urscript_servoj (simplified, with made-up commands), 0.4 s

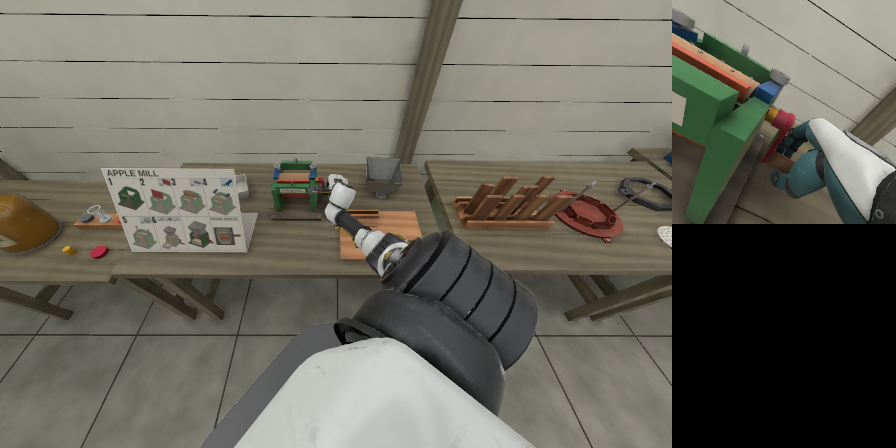R joints 15 31 54 -18 -26 71, 514 -601 810, 35 -15 -93, 58 -74 34, 23, tips 16 28 124, 23 66 125, 7 65 125, -10 42 58, -21 42 52. Torso joints 399. Base. Head -50 51. Camera 45 -64 1495, 39 -48 -79, -77 -64 1
servoj([0.2584, 0.5447, 0.9342, -0.3212, -0.4467, 1.2472])
rq_move(195)
set_thumb([0.016, 0.028, 0.124])
set_index([0.023, 0.066, 0.125])
set_middle([0.007, 0.065, 0.125])
set_ring([-0.010, 0.042, 0.058])
set_little([-0.021, 0.042, 0.052])
set_torso([0.399])
set_base([0.000, 0.000, 0.0000])
set_head([-0.8797, 0.8947])

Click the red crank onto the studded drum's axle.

servoj([0.2554, 0.5442, 0.9382, -0.3218, -0.4492, 1.2487])
rq_move(190)
set_thumb([0.016, 0.025, 0.124])
set_index([0.023, 0.071, 0.125])
set_middle([0.006, 0.071, 0.126])
set_ring([-0.010, 0.042, 0.059])
set_head([-0.8781, 0.8940])
